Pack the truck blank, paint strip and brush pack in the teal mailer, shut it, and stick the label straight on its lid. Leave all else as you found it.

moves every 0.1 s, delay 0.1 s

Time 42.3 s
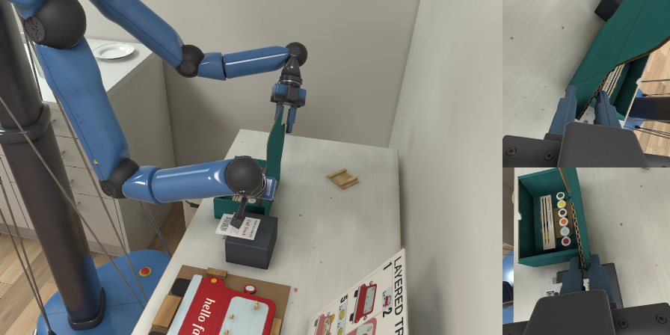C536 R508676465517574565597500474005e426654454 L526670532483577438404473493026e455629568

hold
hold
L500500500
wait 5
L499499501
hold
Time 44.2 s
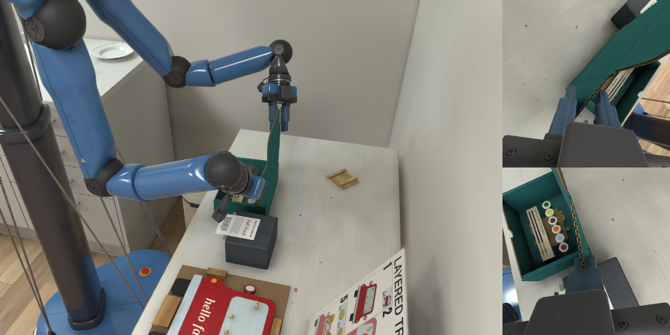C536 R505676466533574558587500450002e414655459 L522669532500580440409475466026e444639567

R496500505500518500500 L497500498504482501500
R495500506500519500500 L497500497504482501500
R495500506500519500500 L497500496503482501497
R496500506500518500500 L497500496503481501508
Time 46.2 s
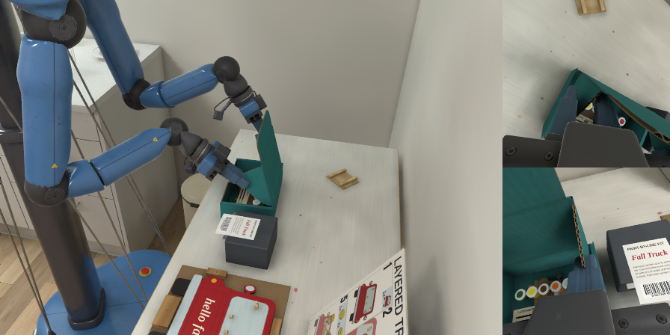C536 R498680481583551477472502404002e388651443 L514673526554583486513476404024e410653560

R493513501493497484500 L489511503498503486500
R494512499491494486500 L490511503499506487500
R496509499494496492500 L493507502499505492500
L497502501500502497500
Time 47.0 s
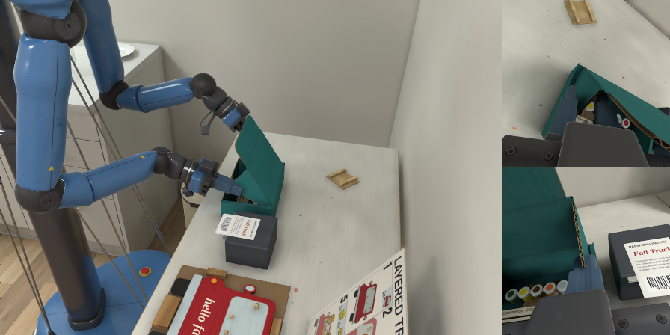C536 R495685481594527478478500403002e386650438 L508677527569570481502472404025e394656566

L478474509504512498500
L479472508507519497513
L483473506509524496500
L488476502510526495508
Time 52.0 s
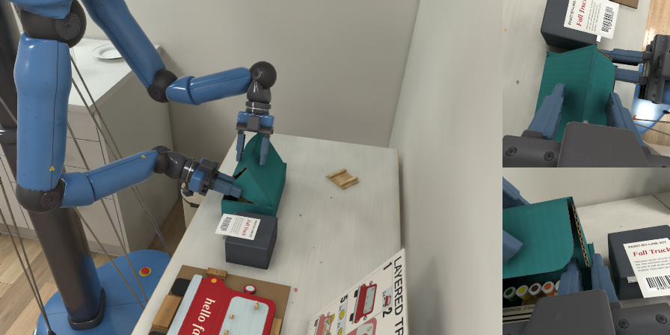C536 R495685481593528478477498403017e387650438 L501672495485587452403496522054e437641550

R476494502495496503503
R477495499489492507500
R484497494484489510506
R493500490482487512500
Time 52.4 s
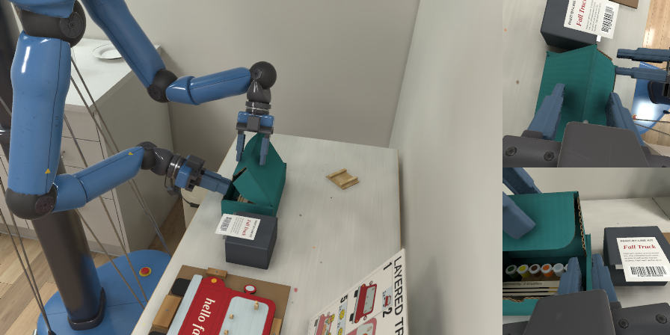C536 R485683481593533482487485402018e386647430 L501672495485587452403496522054e437641550

R498503488481486513500
R498503487479485513500
R497502485478484513503
R495502484479484513500
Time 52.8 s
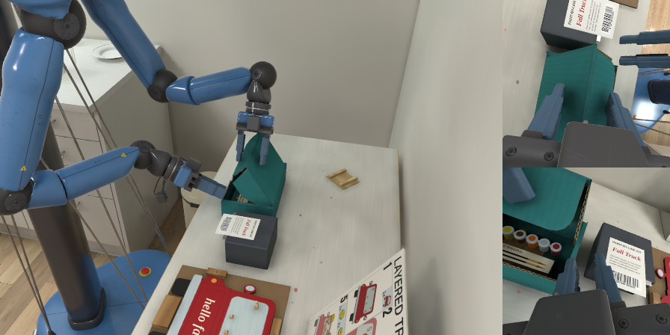C536 R483684475587549491517453414026e372642431 L501672495485587452403496522054e437641550

R493502483479485514500
R493501483478485514500
R493500484478484514500
R493501484478484514500
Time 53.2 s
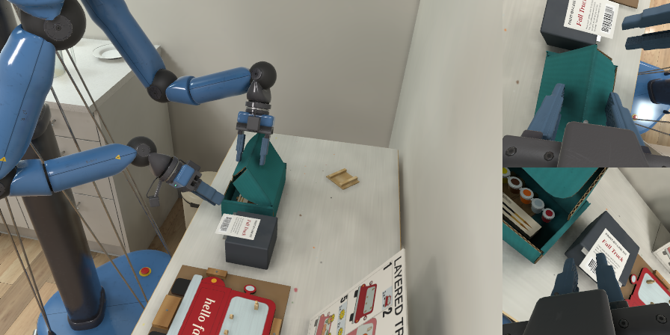C536 R480684468576564492547436439026e363640441 L501672495485587452403496522054e437641550

R494501485479485513500
R496501486480486512500
R501505486483488511500
R507512487486490509500
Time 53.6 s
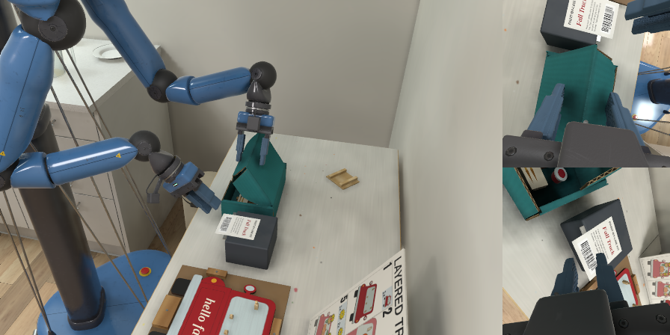C536 R478686461565575486569434471026e363642449 L501672495485587452403496522054e437641550

R508513490491494506500
R504506495496497503500
R501501499
hold
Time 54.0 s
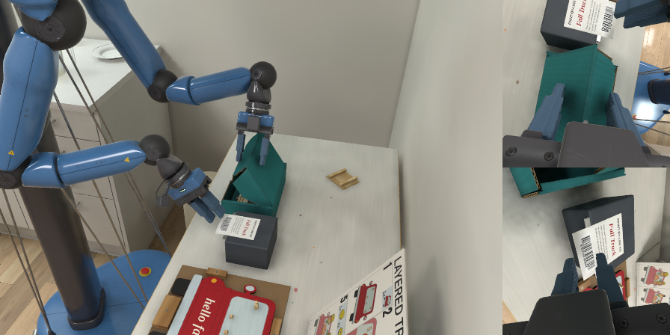C536 R480689459562577484575436481026e366644452 L501672495485587452403496522054e437641550

hold
hold
L495508501498499494500
L491513502497499487500
L488515503497500484500
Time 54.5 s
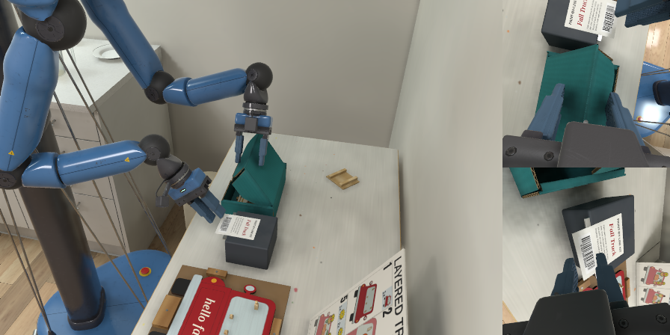C536 R480689459562577484575436481026e366644452 L499674495494586450403506522054e431645552

L489515503496500484500
L490515502496500485500
L492515502496500484500
L493516502496500484500
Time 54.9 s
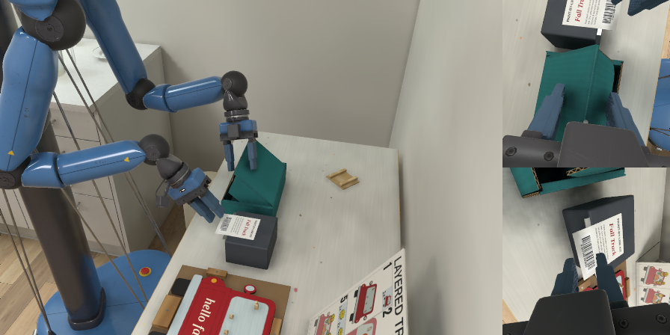C536 R480689459562577484575436481026e366644452 L495680496514582444407531521054e415652558

L493516502497499484500
L494516502497499484500
L495515502496500485500
L497510501498500491500
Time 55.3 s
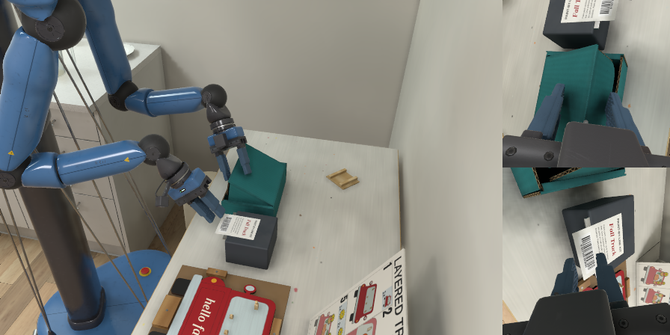C536 R480689459562577484575436481026e366644452 L493687497533573440417553518054e400655563

hold
hold
hold
L497501501501500507512
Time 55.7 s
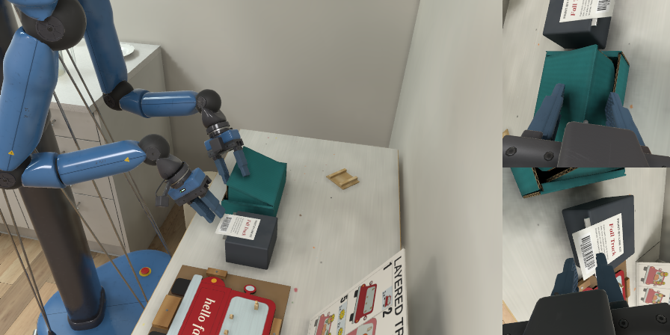C536 R480689459562577484575436481026e366644452 L492688497535572440418555518054e399655564

L494501502502500513518
L493501502503499516500
L494502502504499515500
L495506501503500510500
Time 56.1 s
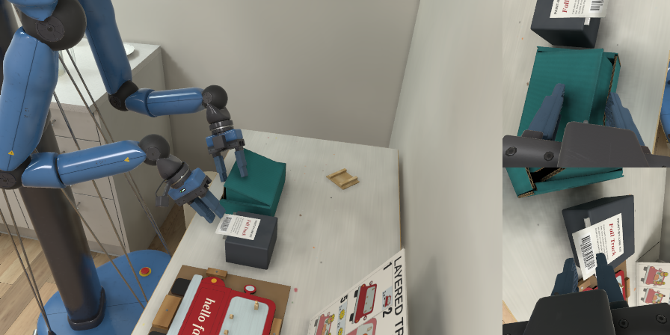C536 R480689459562577484575436481026e366644452 L490688498522579443410538519058e403655562

L496510501
L496513501
L496515501
L497516501
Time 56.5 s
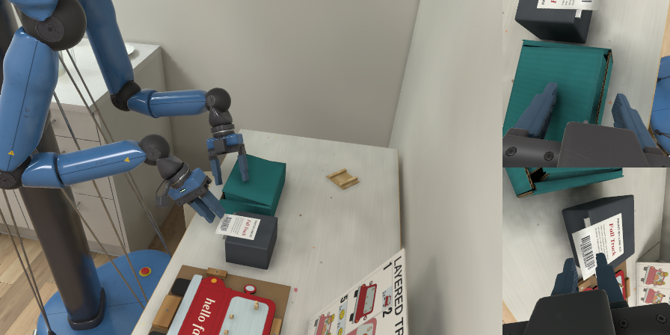C536 R480689459562577484575436481026e366644452 L488693498517581444408533520072e405654562

L498516500
L499510500
L500504500
hold
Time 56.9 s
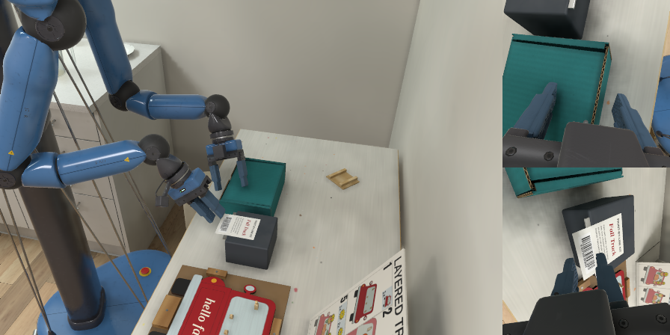C536 R480689459562577484574436481026e366644452 L488697498518581444408534520072e404655562

hold
R507508498 L502484502501500503500
R513515497 L506466506501500504500
R513515497 L518464512501501507500
